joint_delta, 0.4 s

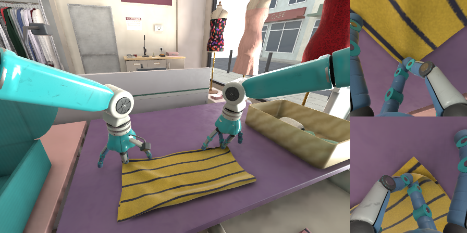R joints 62 37 -78 55 79 -59 -152, 578 -285 828, 13 2 -99, -99 -6 -13, 0, tips 0 -2 123, 75 0 121, 0 5 127, -75 0 122. L joints 77 5 -102 36 94 -57 52, 563 57 829, 14 2 -99, -99 -6 -14, 0, tips 0 0 123, 75 0 122, 0 -7 128, -75 0 122. Torso joints 542. Base. Head -12 26. Camera 166 -19 1167, 88 -19 -44, -21 -98 0

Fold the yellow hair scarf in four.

R498489501480501505491500t500524481i500500500m500457464r500500499 L491483505463503500477500t500475480i500500500m500544463r499500500 B500500500 E500500
